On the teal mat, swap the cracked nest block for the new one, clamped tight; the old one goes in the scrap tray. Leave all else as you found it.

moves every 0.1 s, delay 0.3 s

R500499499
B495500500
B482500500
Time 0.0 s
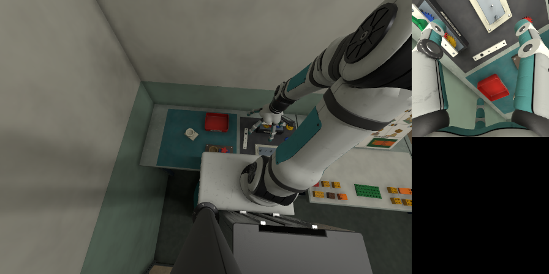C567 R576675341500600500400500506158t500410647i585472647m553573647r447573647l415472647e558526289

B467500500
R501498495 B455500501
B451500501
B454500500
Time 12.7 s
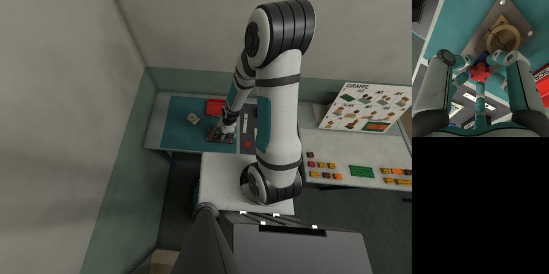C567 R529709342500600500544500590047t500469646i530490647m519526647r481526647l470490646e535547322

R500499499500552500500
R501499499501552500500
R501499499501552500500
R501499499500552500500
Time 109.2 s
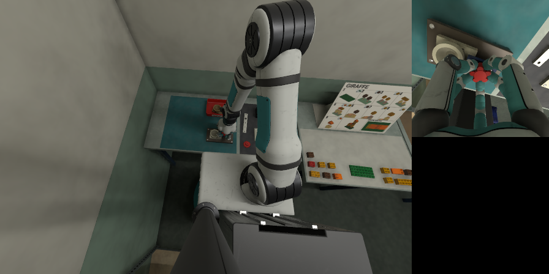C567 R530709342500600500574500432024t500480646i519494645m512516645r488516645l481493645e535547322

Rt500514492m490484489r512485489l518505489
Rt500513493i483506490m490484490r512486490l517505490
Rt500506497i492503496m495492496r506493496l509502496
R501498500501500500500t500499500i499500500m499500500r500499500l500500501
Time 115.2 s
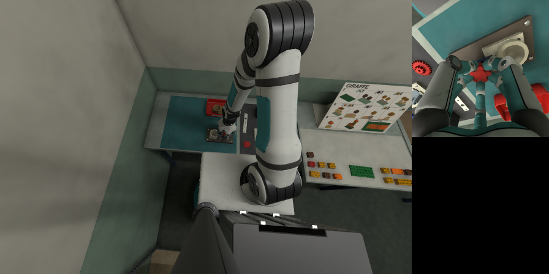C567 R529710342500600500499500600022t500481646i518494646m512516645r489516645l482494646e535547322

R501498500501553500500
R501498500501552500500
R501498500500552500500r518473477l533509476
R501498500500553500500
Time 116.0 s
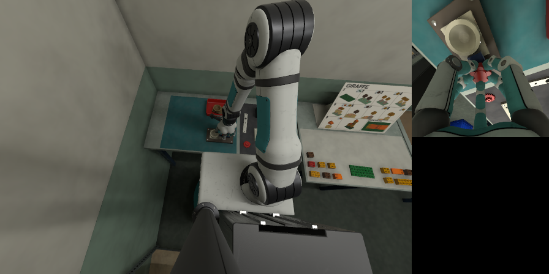C567 R529710342500600500600500499022t500481646i518494646m512516645r489516645l482495646e535547322

R502498500501531500500
R502498501500524500500m476476476r513471477l532504476
R502498501499519500500
R502498501500514500500i468514475m474477476r512470477l532502477
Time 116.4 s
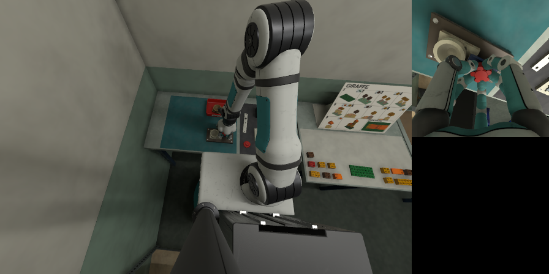C567 R529710342500600500583500444023t500481646i519492646m514514646r492517645l482496645e535547322

R502498501500510500500
Rr511469477l533501477
hold
Rt501525484i469515475m473478476r510469477l533500477
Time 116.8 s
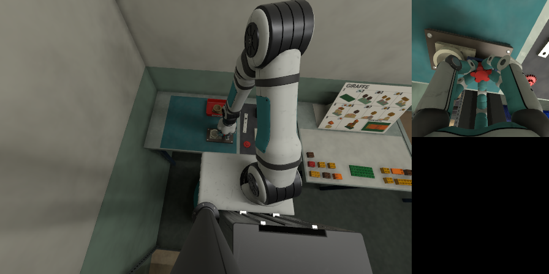C567 R529710342500600500568500427023t500481646i518492646m515514645r492518645l482497645e535547322

hold
Rt500517490i478510485m483483486r510479486l523503486
R502498501500501500500t500504498i494503497m495496497r502494497l506500497
R502498501500500500500t500499500i499500500m501500500r500501500l499500500
R502498501500499500500i500500499
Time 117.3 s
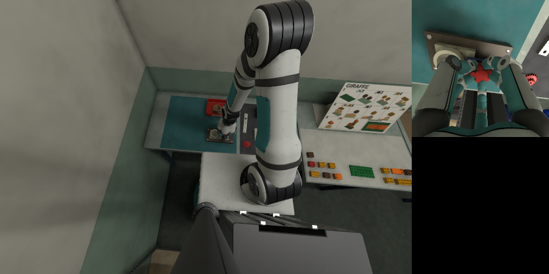C567 R529710342500600500567500426023t500481646i518492646m515514645r492517645l482497645e535547322

R502498500500498500500t500500499i500500499m500500499r500500499
R502499500500497500500t500500499i501500499m500500499l501499499
R502499500500497500500t500498499i503499500m502502499r499502499l499499499
R501499500500497500500t500493500i508499500m504507500r495505500l493496499
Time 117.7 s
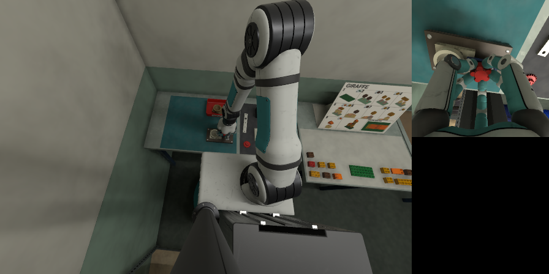C567 R529709342500600500568500427028t500478647i520491646m516516646r490520646l479496646e535547322

R501498499500497500500t500488500i511499501m505511501r490509500l488493499
R501497498t500487500i512498501m505512501r488511501l485492500
R501494498500499500500t500489500i512497501m505511501r490510501l487494501
R501488499t500490500i511497500m506510500r493509501l490496501
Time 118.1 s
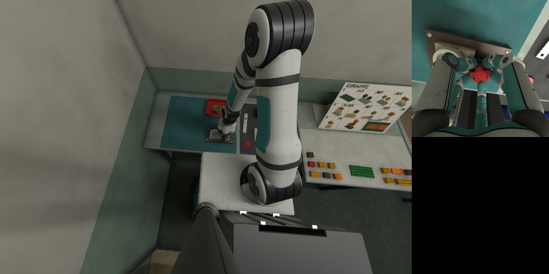C567 R529709342500600500571500429034t500475646i523490646m518518645r488522645l477495646e535547322

R501480499t500490500i511497500m506510500r494508500l491497501
R500469501t500489500i512497500m507510500r493508500l490497500
R500463502t500489500i512496500m507510500r493509500l489497500
R500464505t500489500i512496500m507510500r493509500l489496500
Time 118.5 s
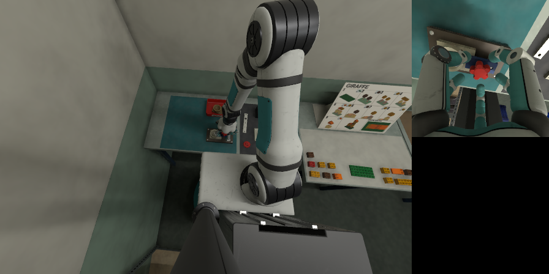C567 R529707342500600500572500431064t500460646i537487647m524532647r476533646l462487646e535545320

R500470506t500489500i511496500m507510500r493510500l489496500
R500479505t500489500i511496500m507510500r493510500l489496500
R500487503t500489500i511497500m507510500r493510500l488496500
Rt500489500i511497500m507509500r493510500l488496500
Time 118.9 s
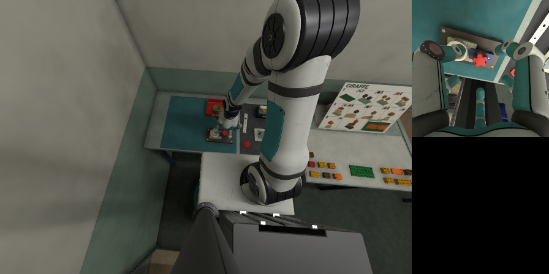C567 R529692344500600500572500431091t500446646i551483647m532543647r469543647l450484647e539535307

Rt500491501i509497500m505507500l491497500
hold
Rt500498500
hold
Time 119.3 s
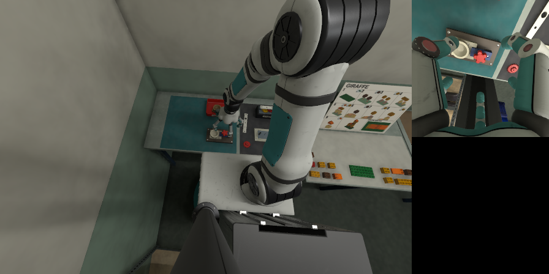C567 R529686345500600500572500431120t500432646i564479647m540555647r460555647l436479647e540532302

hold
hold
hold
hold
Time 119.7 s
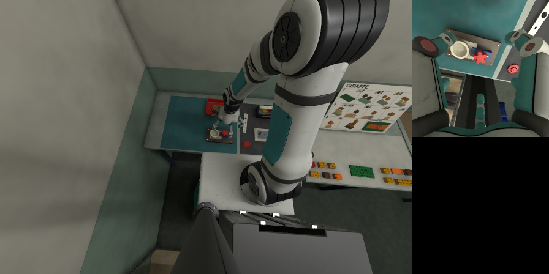C567 R529686345500600500572499431129t500427647i569477647m543559647r457559647l431477647e540532302

hold
hold
hold
hold
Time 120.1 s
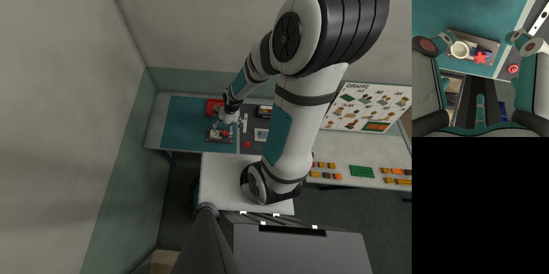C567 R529686345500600500572499431129t500427647i569477647m543559647r457559647l431477647e540532302

done
